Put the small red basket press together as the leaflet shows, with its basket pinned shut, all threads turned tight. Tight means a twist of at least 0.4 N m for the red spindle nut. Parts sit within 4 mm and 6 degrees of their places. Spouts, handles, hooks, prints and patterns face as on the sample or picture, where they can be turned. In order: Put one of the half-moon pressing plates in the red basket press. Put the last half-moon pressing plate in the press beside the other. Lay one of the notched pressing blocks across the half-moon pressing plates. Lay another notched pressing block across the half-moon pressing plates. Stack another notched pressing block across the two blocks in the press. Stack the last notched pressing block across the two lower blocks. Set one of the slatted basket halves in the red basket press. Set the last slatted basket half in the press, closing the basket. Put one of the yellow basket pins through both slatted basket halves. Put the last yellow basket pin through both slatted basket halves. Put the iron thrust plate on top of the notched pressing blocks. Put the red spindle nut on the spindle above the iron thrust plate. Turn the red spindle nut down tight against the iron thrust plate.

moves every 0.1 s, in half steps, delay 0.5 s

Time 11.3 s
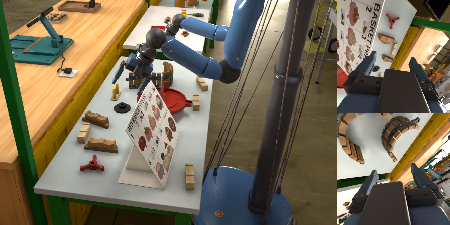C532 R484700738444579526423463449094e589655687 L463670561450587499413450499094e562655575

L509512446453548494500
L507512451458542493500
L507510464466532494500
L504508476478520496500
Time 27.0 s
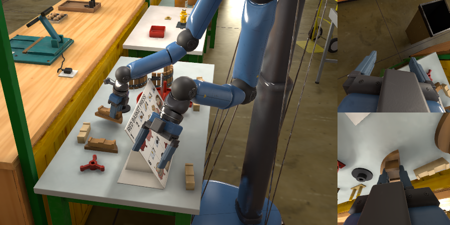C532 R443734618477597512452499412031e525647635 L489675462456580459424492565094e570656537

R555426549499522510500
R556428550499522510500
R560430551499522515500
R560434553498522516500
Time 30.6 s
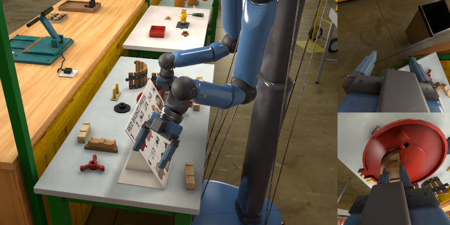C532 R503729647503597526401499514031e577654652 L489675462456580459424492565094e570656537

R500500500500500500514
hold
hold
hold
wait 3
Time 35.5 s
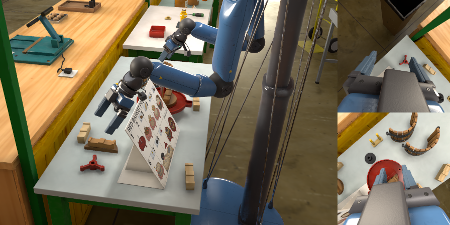C532 R501688680457584534562500578045e603654652 L446675511444580480456492589094e551656547

B498499427
B498500432
B498500437
B499500443
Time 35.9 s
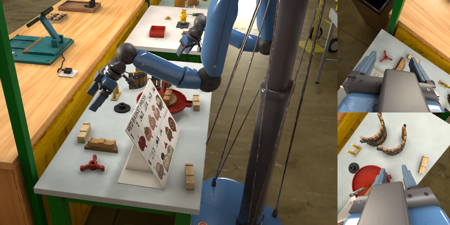C532 R525688698467584543580500560045e617654647 L430675548441580494479492597094e541656558

B499499451
B499500459
B499500467
B499500475
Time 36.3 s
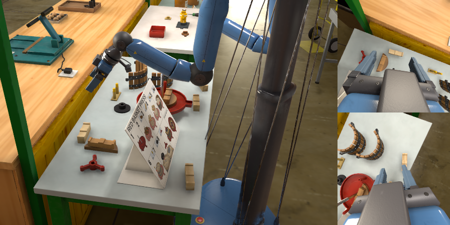C532 R550688710477584549591501542045e628654639 L425675584441580507500492600094e534656569

B500499485
hold
hold
hold
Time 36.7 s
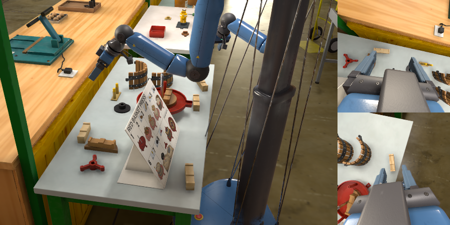C532 R567688714484584552596500528045e635654633 L425675608442580515515492599094e531656578

hold
hold
hold
R500504500 L500504500
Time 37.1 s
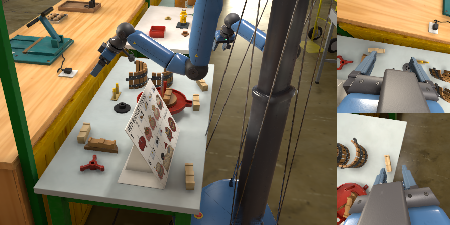C532 R571688715486584553597500525045e637654631 L426675614443580518518492598094e531656581

R500518500e500518500 L500518500e500518500
R500534500e500536500 L500534500e500536500
R500542500e500544500 L500542500e500544500
R500538500e500542500 L500536500e498542499
R500526500e500530500 L500526500e498530499
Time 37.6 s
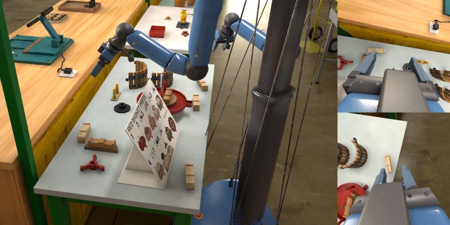C532 R571688715486584553597500525045e637654631 L426675614443580518518492598094e531656581

hold
hold
hold
hold
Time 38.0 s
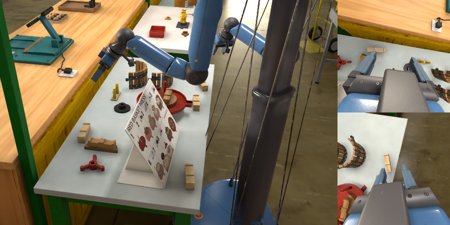C532 R571695715486584553597500525045e637660631 L426682614443580518518492598094e531662581

hold
L500514487496500494476
L499530472492498487500
L497548454488498479500
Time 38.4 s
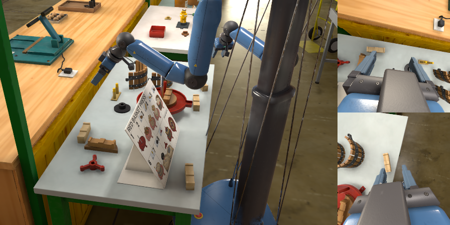C532 R571698715486584553597500525045e637664631 L426685614443580518518492598094e531666581

L498562440485498471500
L498568434482498466500
L498570434485498465500
L498570434487498466500
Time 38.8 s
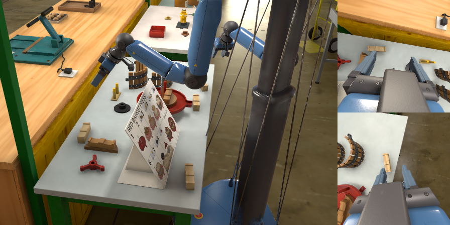C532 R571698715486584553597500525045e637664631 L426687612446582516518493598094e530666581

L500568434489500464500
L500566434492500463500
L500564434494500464500
L500562441495500466500
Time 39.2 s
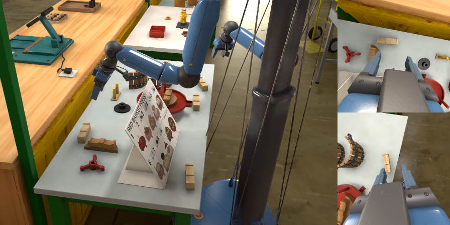C532 R571698715486584553597500525045e637664631 L425701599465593506516500599070e524665582

L500556447498498470500
L499538461499498478500
L500522477498500487500
L501510490
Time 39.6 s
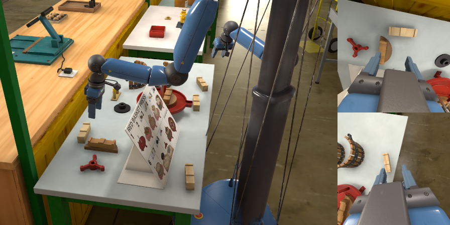C532 R571698715486584553597500525045e637664631 L425716584492600499516502599070e511662581

L501502496501500498500
L502498501
hold
hold
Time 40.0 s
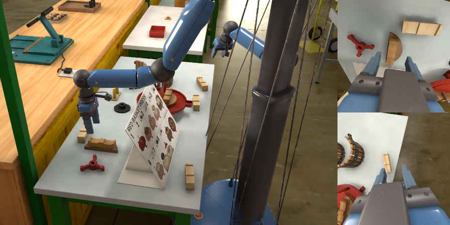C532 R571698715486584553597500525045e637664631 L425727574512599498515500599070e498657578

hold
L500514500
L503532499
L504546499
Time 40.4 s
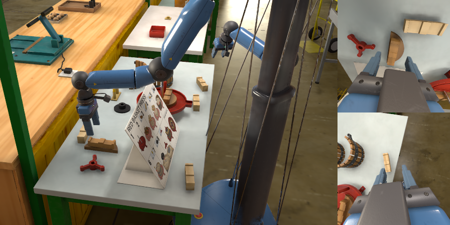C532 R571698715486584553597500525045e637664631 L425728574514599498516500599070e496656578

L504554499
L504554499499500502500
L503550499
L503538499
L503524499
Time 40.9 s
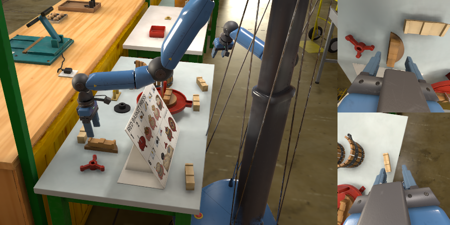C532 R571698715486584553597500525045e637664631 L425731573514599498516500599070e495656578

L502512501
hold
hold
hold
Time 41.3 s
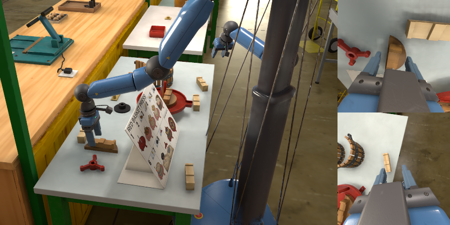C532 R571698715486584553597500525045e637664631 L426743573514599498516500599070e492655578

L500500500500500500460
L500500500500500500460
L500500500500500500460
hold
